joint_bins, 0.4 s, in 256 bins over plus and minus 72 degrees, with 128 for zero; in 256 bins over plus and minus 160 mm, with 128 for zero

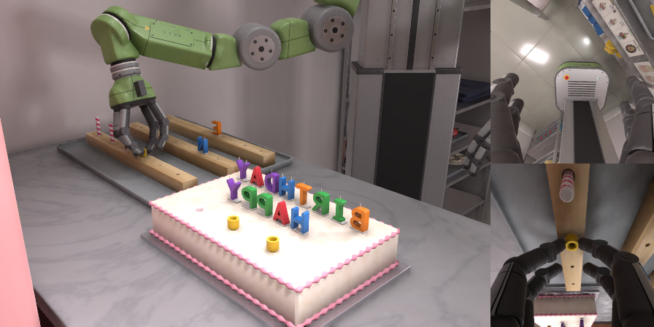R joints 72 17 50 39 137 150 -81, 300 -637 59, 25 23 -94, -69 72 0, 12, tips 18 -14 146, 18 14 147, -18 22 147, -18 -22 147. L joints -20 -44 84 72 120 148 -130, 378 87 50, 0 0 -100, 0 -100 0, 126, tips 18 74 147, 18 -74 147, -18 -74 147, -18 74 147. Torso joints 706. Base. Camera 1308 -376 414, -93 -5 -36, -4 100 -1

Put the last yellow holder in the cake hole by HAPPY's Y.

128 127 139 121 120 138 122 0 128 128 128 128 128 128 128 128 128 128 128 128 128 128 128 128 128 128 128 255 128 128 128 128 128 128 128 128 128 128 128 128 128 128 128 128
